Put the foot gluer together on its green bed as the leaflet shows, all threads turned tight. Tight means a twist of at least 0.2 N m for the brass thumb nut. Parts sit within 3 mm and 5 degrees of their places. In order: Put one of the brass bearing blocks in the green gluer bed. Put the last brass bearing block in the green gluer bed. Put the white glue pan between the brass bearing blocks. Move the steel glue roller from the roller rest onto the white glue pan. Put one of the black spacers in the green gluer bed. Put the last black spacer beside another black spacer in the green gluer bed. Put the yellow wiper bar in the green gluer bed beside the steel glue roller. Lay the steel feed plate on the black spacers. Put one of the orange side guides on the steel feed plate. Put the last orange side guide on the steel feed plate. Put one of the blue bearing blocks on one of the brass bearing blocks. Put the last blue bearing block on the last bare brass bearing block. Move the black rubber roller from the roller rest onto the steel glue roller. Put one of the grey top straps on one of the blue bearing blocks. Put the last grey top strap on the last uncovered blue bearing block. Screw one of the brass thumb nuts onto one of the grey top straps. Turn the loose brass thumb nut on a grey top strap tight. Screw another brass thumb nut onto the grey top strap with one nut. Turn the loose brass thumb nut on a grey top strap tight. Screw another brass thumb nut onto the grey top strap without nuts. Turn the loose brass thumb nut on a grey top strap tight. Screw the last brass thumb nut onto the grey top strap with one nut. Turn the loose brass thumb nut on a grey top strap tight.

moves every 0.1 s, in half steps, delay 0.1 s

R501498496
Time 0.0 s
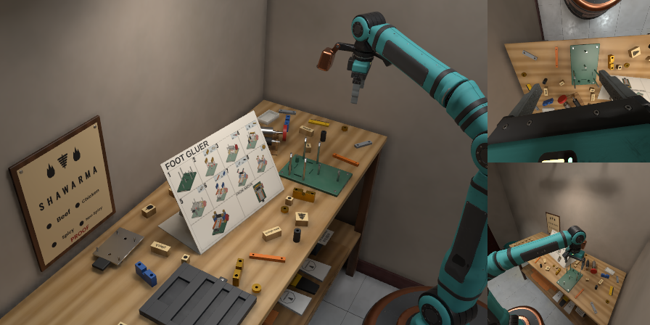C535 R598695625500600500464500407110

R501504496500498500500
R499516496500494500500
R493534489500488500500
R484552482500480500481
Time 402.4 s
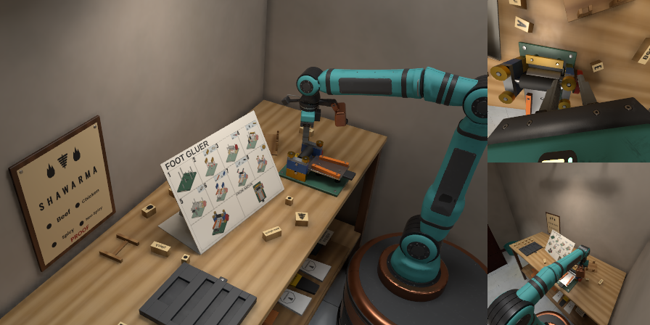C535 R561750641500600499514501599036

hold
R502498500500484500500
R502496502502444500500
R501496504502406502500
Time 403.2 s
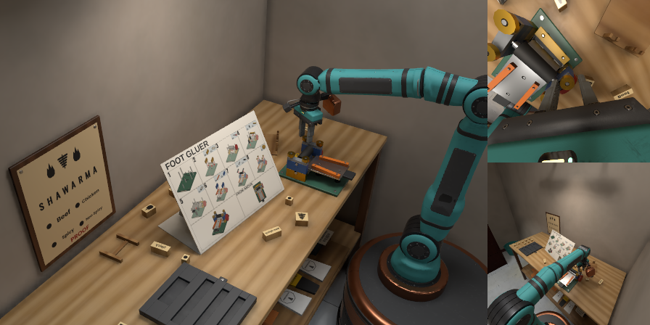C535 R561750641500600499440501580036

R502498498500376502500
R502498500500374502500
R502498500500376502500
R502498500502376502500
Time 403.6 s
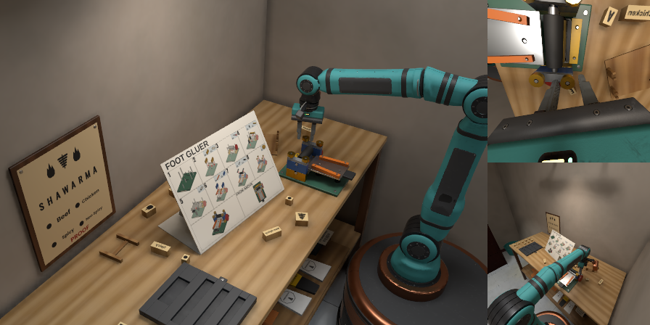C535 R561750641500600499401501514036

R502498498502376502500
R502498498500374502500
R502498498500376500500
R502498500500376500500
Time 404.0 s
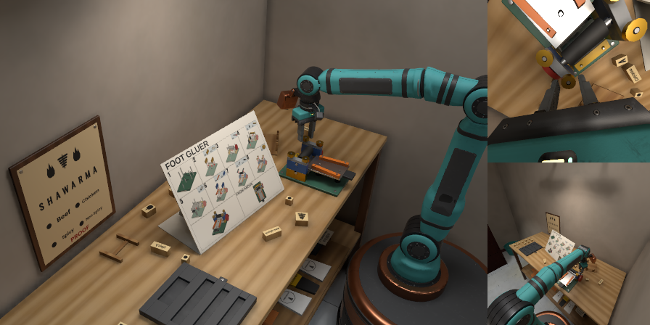C535 R561750641500600500420500440036

R502498498500376500500
R502498498500376502500
R500498500500376502500
R502496500500376502500
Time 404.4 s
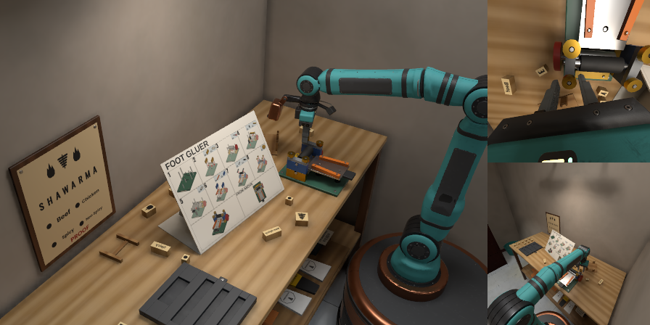C535 R561750641500600500485500401036

R502498500500376500500
R502498498500376500500
R500498498500374500500
R500498500498374500500
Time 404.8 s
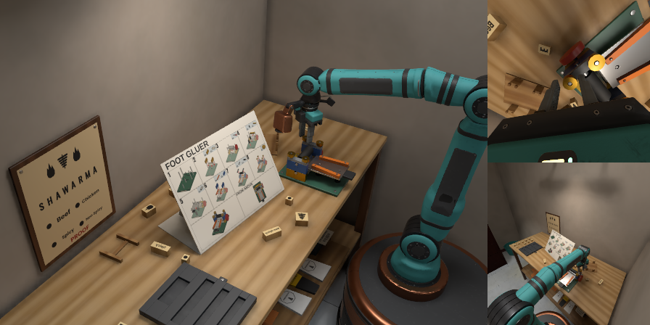C535 R561750641500600500559500420036

R502498500498376500500
R502498500500392500500
R502498498500432500500
hold
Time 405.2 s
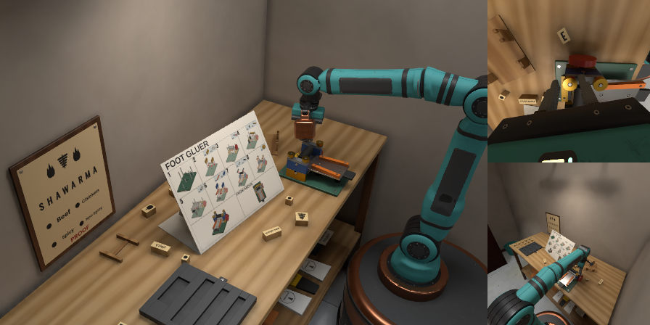C535 R561750641500600500598500480036

hold
hold
R502498500500500500478
hold
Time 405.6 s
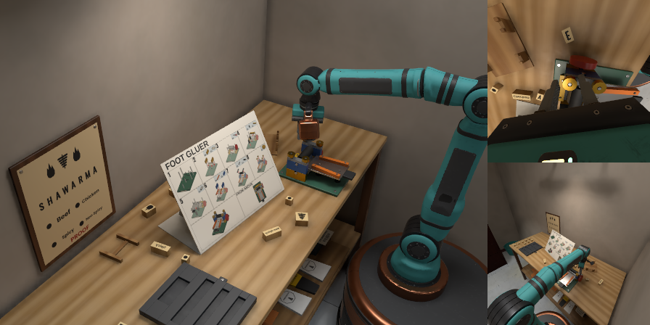C535 R561750641500600499599500486036

hold
hold
R498498500500504500500
R498498500502536500500
R498498500502578500500
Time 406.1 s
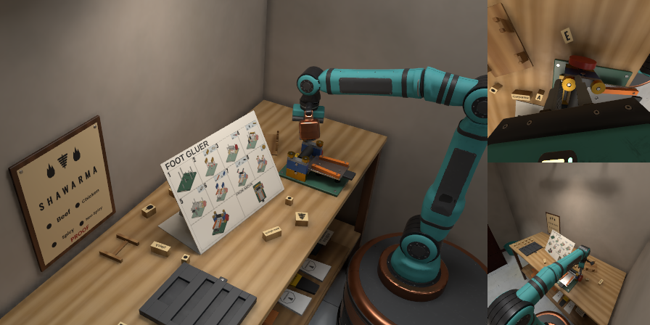C535 R561750641501600499599499486024

R498498500502610500500
R498498500500622502500
R498496500502626502500
R496496501502626502500
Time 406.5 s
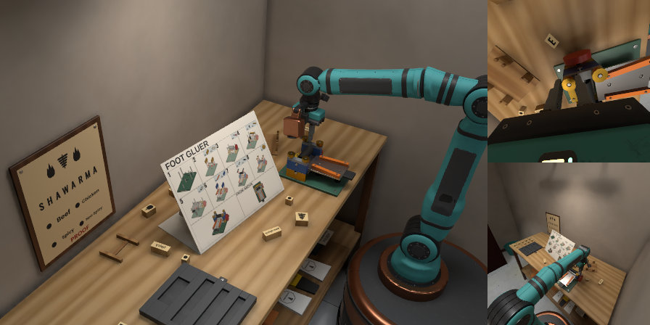C535 R561750641501600499576499434024

R496496501502626502500
R496496501502626502500
R496496501502626502500
R495496503502626500500
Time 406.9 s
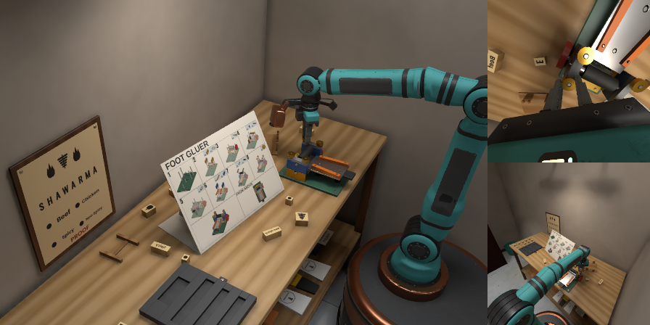C535 R561750641501600499497499400024

R495496503504626501500
R495496503504628501500
R495496505504628503500
R497496506504626503500
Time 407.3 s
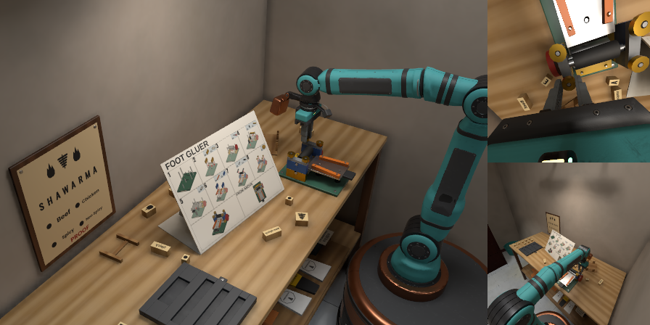C535 R561750640502600498435500424024

R497496506504626501500
R497496506504626501500
R497496506504626499500
R499496506504626499500
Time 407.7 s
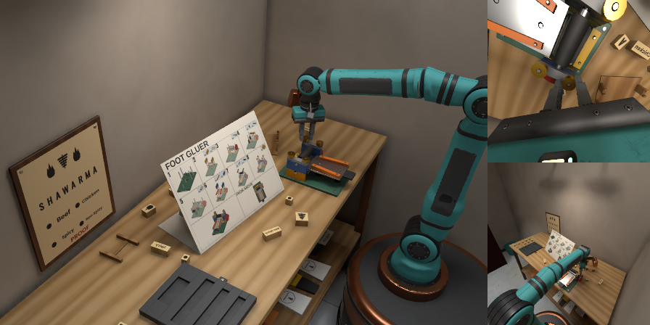C535 R561750640500600498400500493024

R499496506504626499500
R499496506502626500500
R499496506502626500500
R501496506502626498500
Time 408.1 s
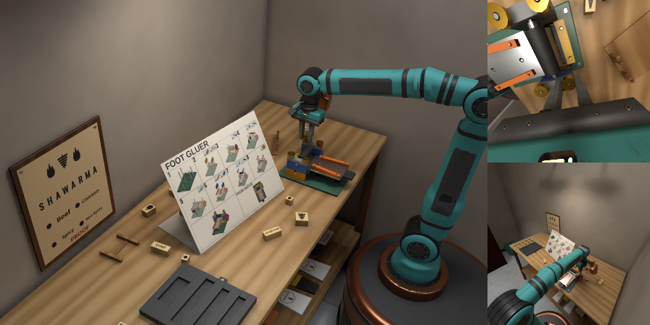C535 R561750640500600499424501565024

R501496504502626498500
R501496504502624498500
R501496504502592500500
hold
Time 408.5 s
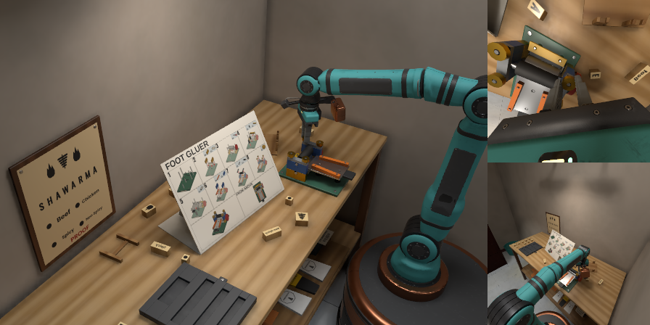C535 R561750641500600499492501600024

R501496504502516500500
hold
hold
R502498500500500500500
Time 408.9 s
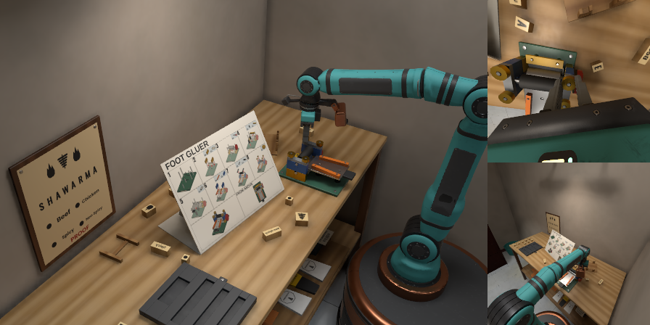C535 R561750641500600499514501599024

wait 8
R502498498500500500512
hold
hold
hold
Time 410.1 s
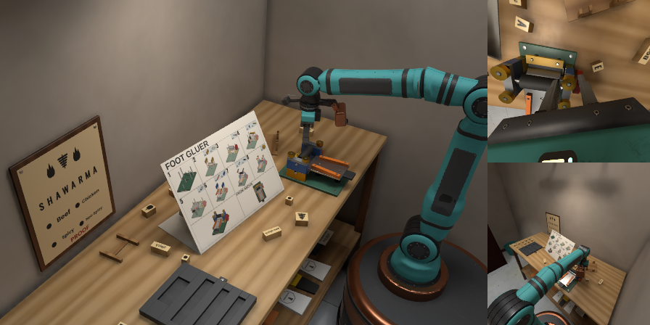C535 R561750641500600499514501599036

R502498500502480500500
R502496502502440500500
R501496504500402500500
R500496502500382500500
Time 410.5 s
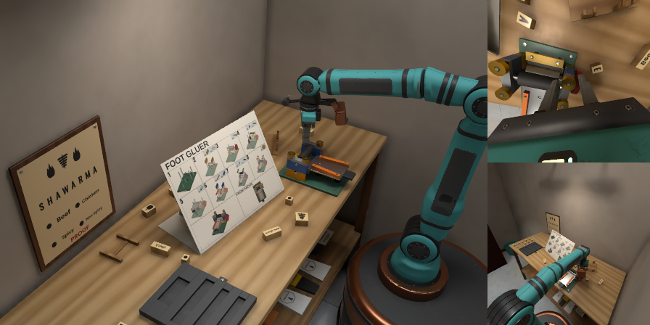C535 R561750641500600500492500600036

R500498500500376500500
R502498498500376502500
R502498498500376502500
R502496500500376502500
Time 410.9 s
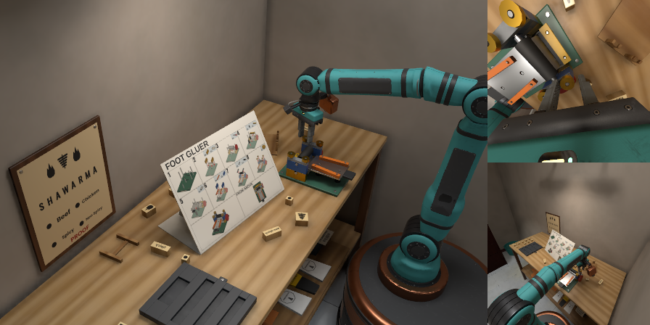C535 R561750641501600499431501573036

R502496500500376500500
R502498500500376500500
R502498498500376502500
R502498498500374502500
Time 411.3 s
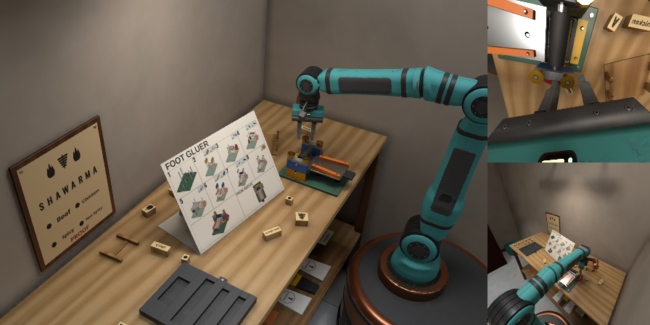C535 R561750641501600499400501503036

R502498498500374502500
R500498498500376502500
R500498500500376502500
R502498500500376502500
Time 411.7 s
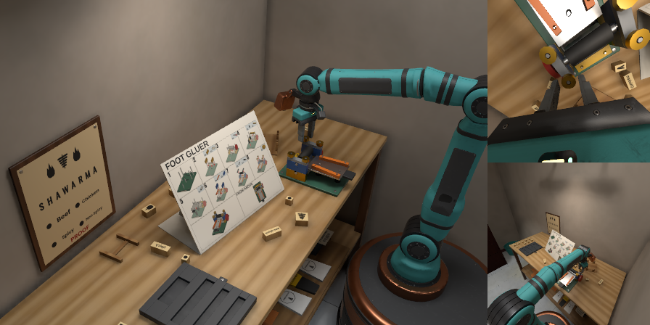C535 R561750641501600499427500431036

R502498500500376502500
R502498498500376500500
R502498498500376500500
R502498498500376500500
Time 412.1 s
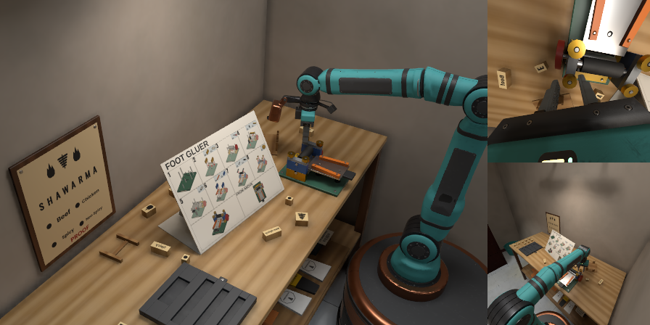C535 R561750641500600500497500400036

R502498500500376500500
R502498500498376500500
R502498500498374500500
R500498500498374500500
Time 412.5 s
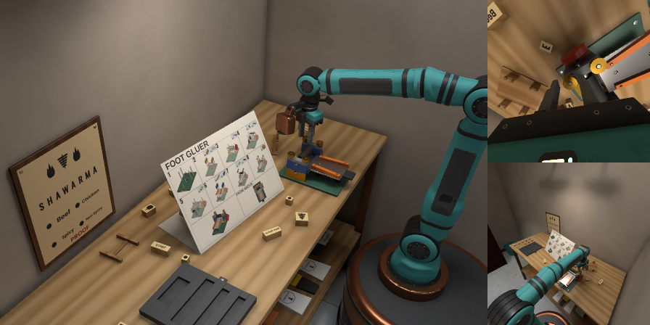C535 R561750641500600500568500427036

R500498498500396500500
R500498498500438500500
R502498498500474500500
hold
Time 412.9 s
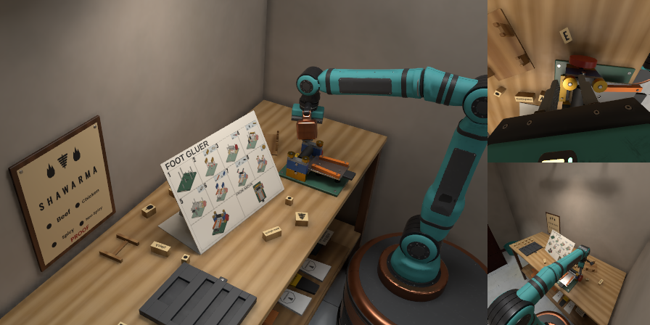C535 R561750641500600500599500484036

hold
hold
R502498500500502500478
hold
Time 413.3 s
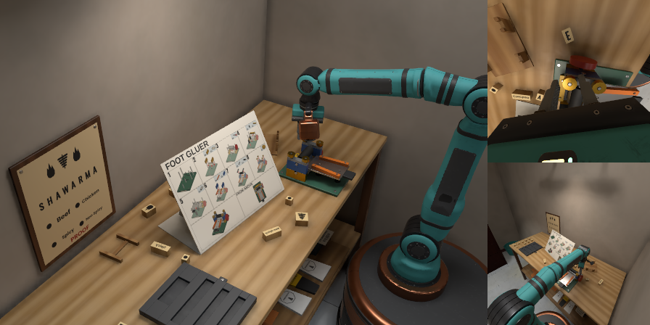C535 R561750641500600500599499486036

hold
hold
R498498500500520502500
R498498500500562502500
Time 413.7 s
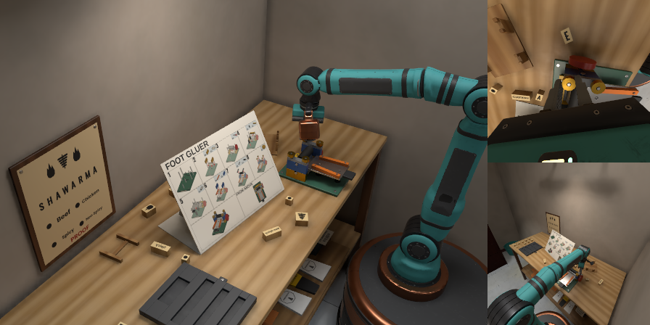C535 R561750641501600500599499486024

R498498500500602500500
R498498500502624500500
R498498500502630500500
R498498502502630502500
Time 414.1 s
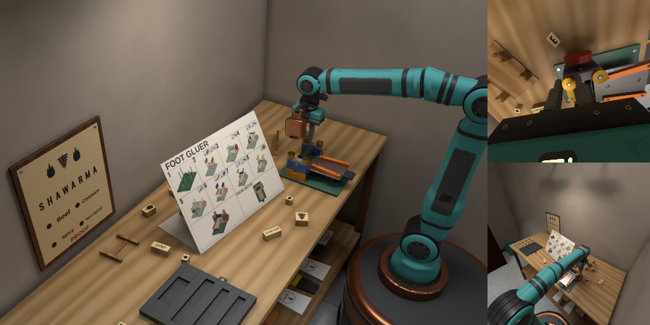C535 R561750641501600499579499439024

R496496501502630502500
R496496501502630502500
R496496501502630502500
R495496503504630503500
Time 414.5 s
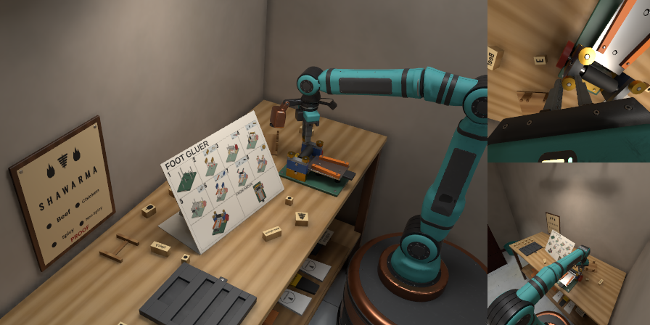C535 R561750641501600499511498401024

R495496503504630501500
R495496503504630501500
R495496503504630501500
R497496506504630501500
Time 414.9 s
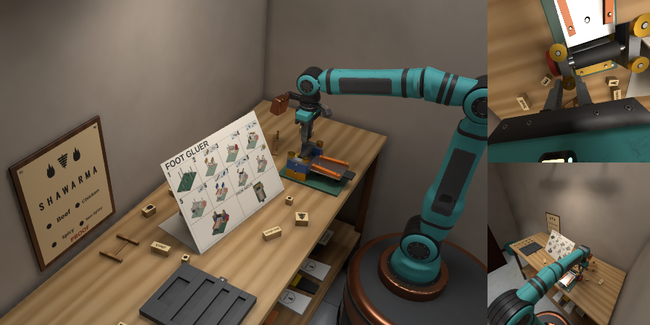C535 R561750640501600498435499424024

R497496506504630501500
R497496506504630501500
R497496506504632501500
R499496506504632499500
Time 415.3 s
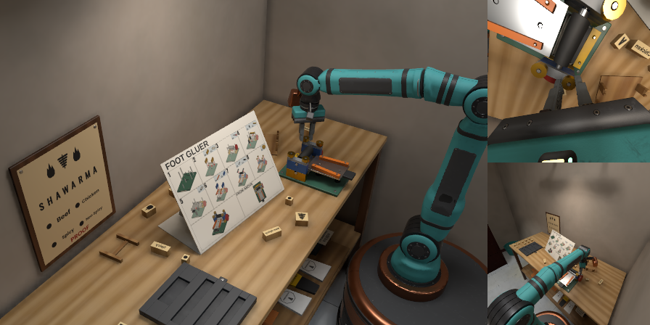C535 R561750640500600498400500504024

R499496506504622499500
R499496506502602498500
R499496504502578500500
R499496504502560500500
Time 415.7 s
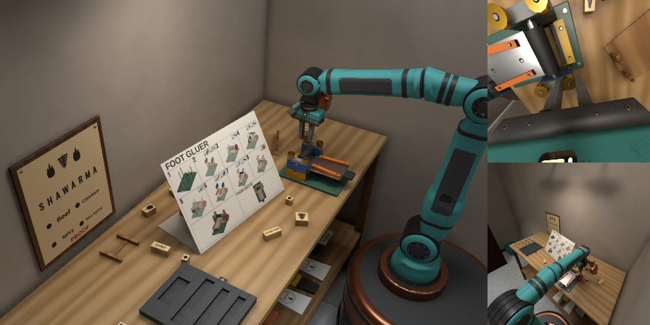C535 R561750640500600499423501564024

R499496504502542500500
R501496504502524500500
hold
hold
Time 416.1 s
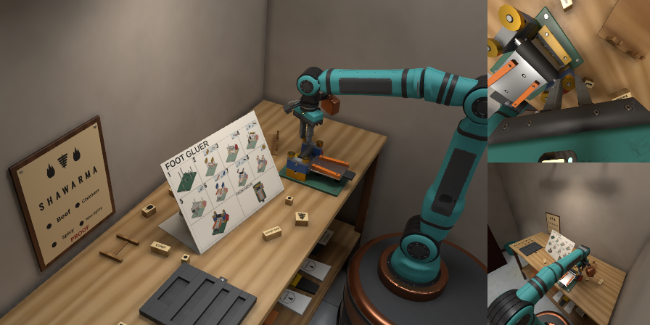C535 R561750640500600499445501583025

hold
R499496504502514500500
R499496504502526500500
R499496504502534500500
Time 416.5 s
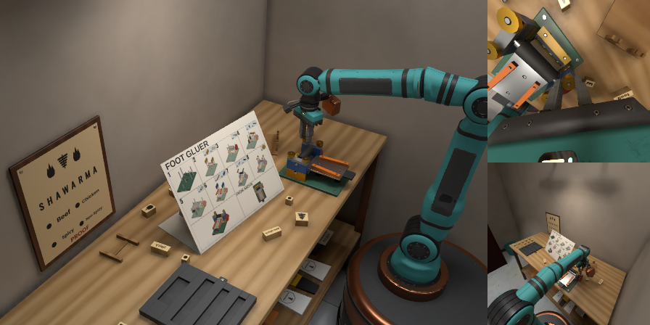C535 R561750641501600499450501587025

R499496504502534500500
R499496504502528502500
R499496504502520502500
R499496504502516502500
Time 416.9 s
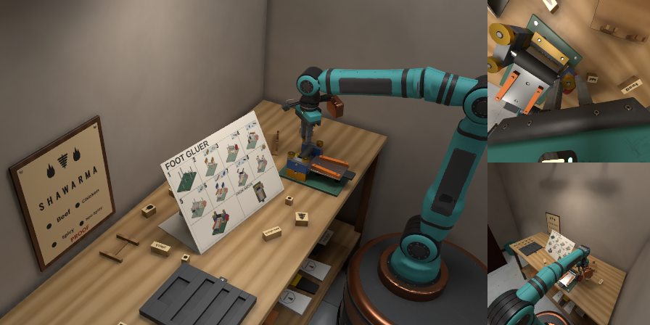C535 R561750641501600499464501593026

R499496504500514500500
R499496504500512500500
R499496504502514502500
R499496504502520502500
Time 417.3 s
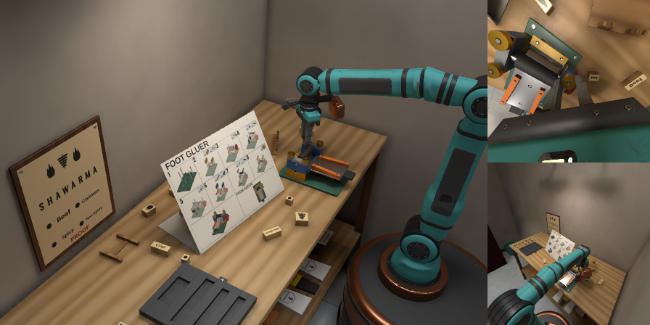C535 R561750641501600499471502596026

R499496504502528502500
R499496504502532500500
R499498504502534500500
R499498504502534500500
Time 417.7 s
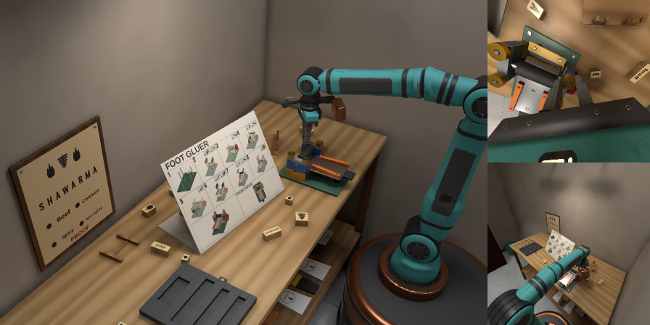C535 R561750641501600499487501599026

R499498504502534500500
R499498504502534500500
R501498504502532500500
R502498502502522500500
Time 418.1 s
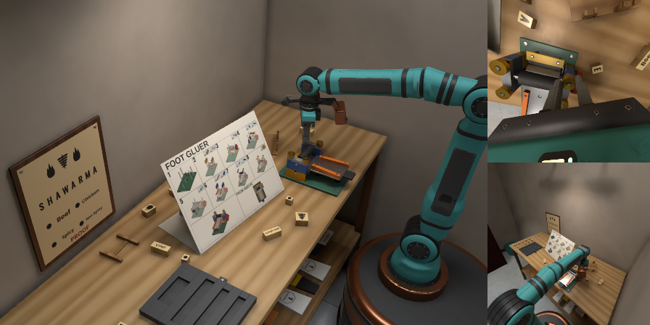C535 R561750641501600499508501600025

hold
hold
hold
R502498500500500500500
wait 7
R502498500500500500512
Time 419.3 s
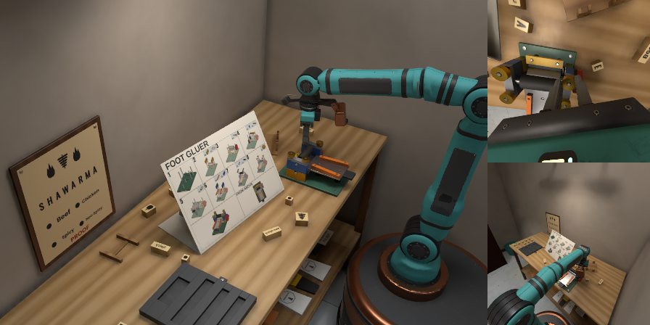C535 R561750641501600499515501599024

hold
hold
hold
hold
R502498500500474502500
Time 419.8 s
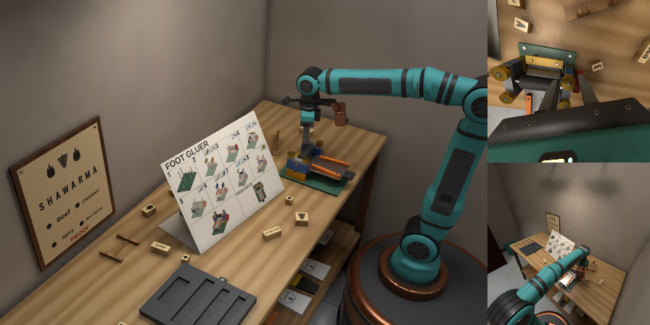C535 R561750641501600499515501599036

R502498500500430502500
R502496502502396502500
R502496500502380500500
R502498500500376500500
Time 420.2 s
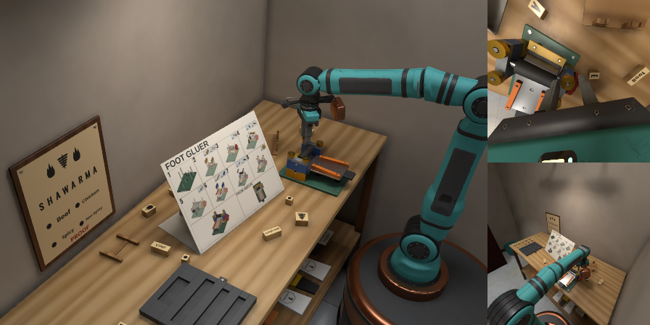C535 R561750641500600499471501596036

R500498498500374500500
R500498500500374502500
R502498498500376502500
R502498498500404502500
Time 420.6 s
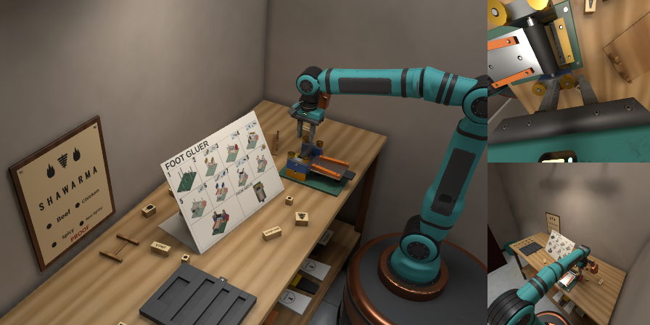C535 R560750641500600499412501547036

R502498498500446500500
R502498500502480500500
R502498500
hold
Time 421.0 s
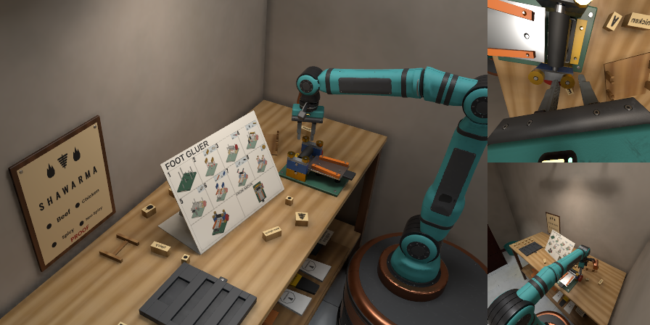C535 R561750641501600500401501514036

R502498498500502500478
hold
hold
hold
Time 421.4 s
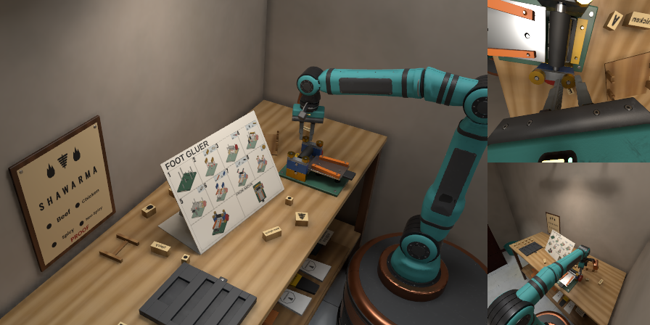C535 R561750641501600500401501515025

hold
R498498500500506502500
R498498500500518502500
R498498500500528502500
R498498500500534500500
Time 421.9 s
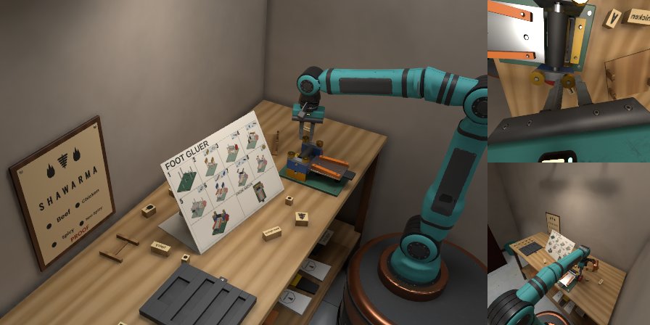C535 R561750641501600500402501521025

R498498498500530500500
R500498498500492500500
hold
hold
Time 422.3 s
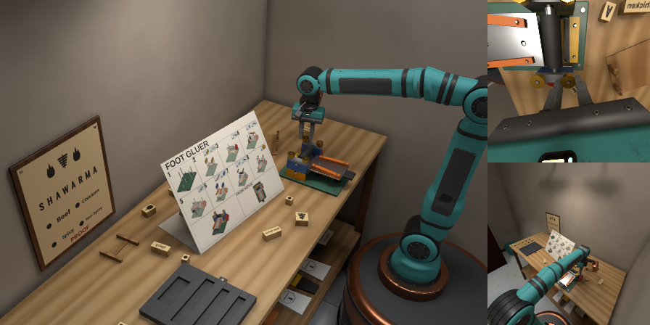C535 R561750641501600500404501527025

hold
hold
R500498500500502502511
hold
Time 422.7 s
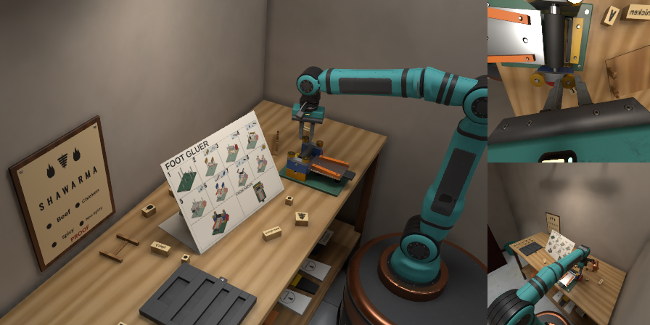C535 R561750641501600499403501524025

R502498500
hold
hold
hold
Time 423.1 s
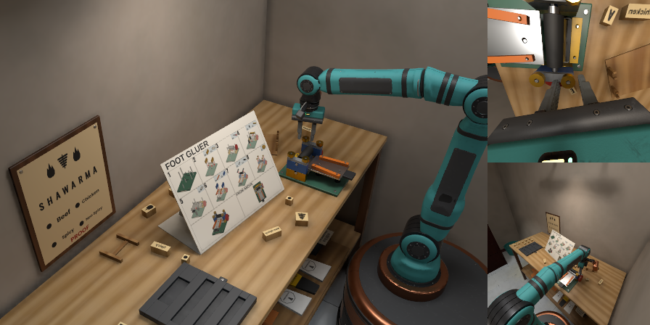C535 R561750641500600499403501525036

R502480500
R502458500
R506426497500502502500
R513404494
R524390487
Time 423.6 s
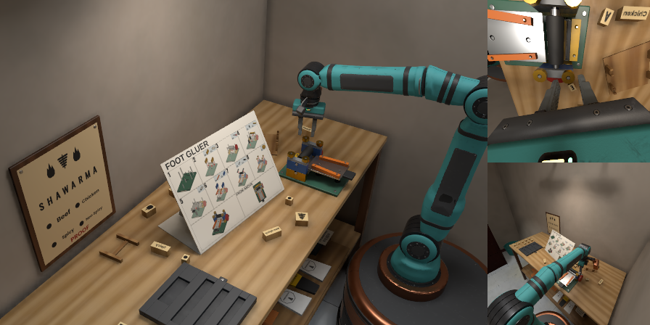C535 R561744641500600499403500525036

R533388482
R541398478
R544412476500500500540
R541434479500500500540
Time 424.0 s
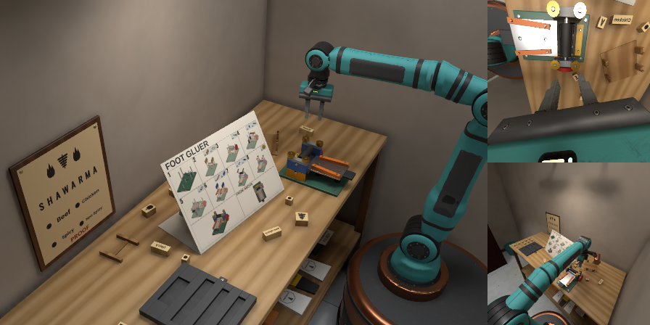C535 R566725639499600499403500526036

R530456484500500498537
R518478490
hold
hold
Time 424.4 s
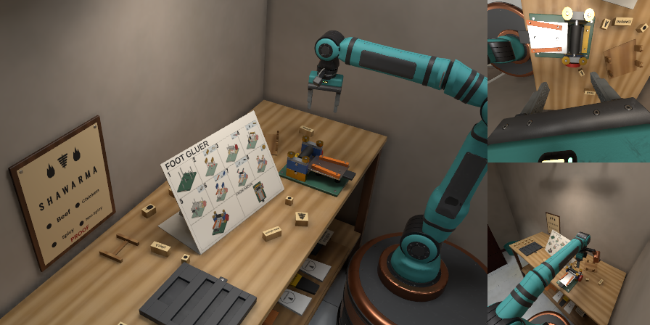C535 R572715636500600500403500526080

hold
hold
hold
hold
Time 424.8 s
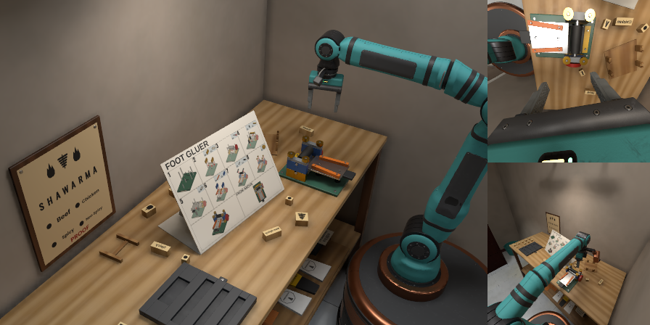C535 R572715635500600499403500526080

hold
hold
hold
hold
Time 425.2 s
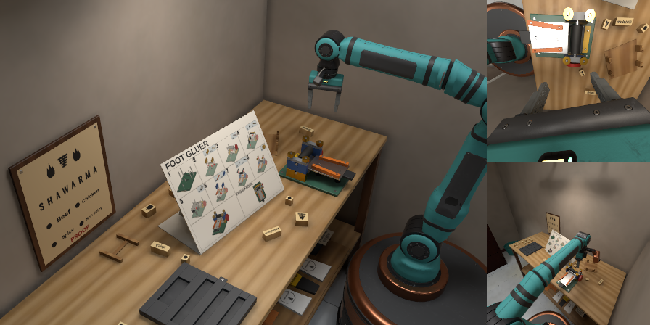C535 R572715635500600499403500526080

done
